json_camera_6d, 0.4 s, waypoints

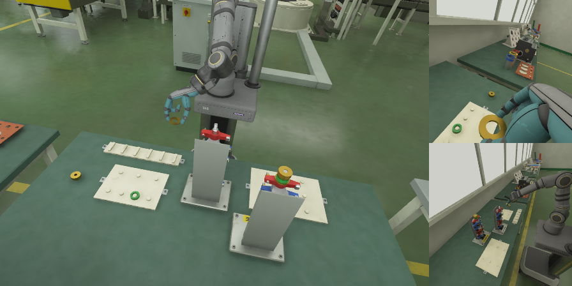R -123 -74 730, -20 95 23, -97 -22 5, 20, tips 12 16 104, 12 61 105, 5 36 58. Base. Camera 721, 10 -74 -66
{"arm": {"position": [-0.123, -0.074, 0.730], "rotation": [-0.102, 0.217, -0.971, -0.975, -0.216, 0.054], "gripper": 0.020, "thumb": [0.012, 0.016, 0.104], "index": [0.012, 0.061, 0.105], "middle": [0.005, 0.036, 0.058]}, "base": [0.000, 0.000, 0.000]}

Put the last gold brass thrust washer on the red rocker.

{"arm": {"position": [-0.009, -0.083, 0.656], "rotation": [0.035, 0.241, -0.970, -0.992, -0.112, -0.064], "gripper": 0.006, "thumb": [0.013, 0.021, 0.104], "index": [0.013, 0.057, 0.104], "middle": [0.005, 0.036, 0.058]}, "base": [0.000, 0.000, 0.000]}
